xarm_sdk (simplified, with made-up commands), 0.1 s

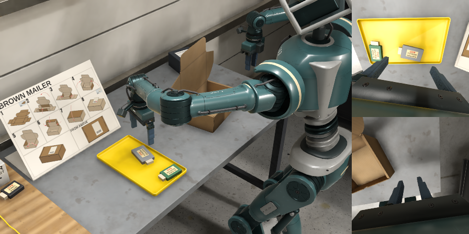R 389 -216 161, 1 0 -100, 0 -100 0, 36. L 454 389 121, 0 -1 -100, 97 -26 0, 110. Base. Camera -489 1277 1120, 54 -61 -59, -76 -65 -1
right.set_servo_cartesian([389.0, -215.6, 160.9, -179.8, -0.4, -0.1])
right.set_gripper_position(276)
left.set_servo_cartesian([453.6, 389.0, 121.0, 179.8, 0.4, 74.8])
left.set_gripper_position(850)
base.move(0.0, 0.0, 0.0)

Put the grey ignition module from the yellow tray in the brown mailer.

right.set_servo_cartesian([389.0, -215.5, 160.4, -179.7, -0.4, -0.1])
left.set_servo_cartesian([453.7, 388.9, 114.9, 179.8, 0.4, 74.8])
base.move(0.2, 0.1, 0.0)
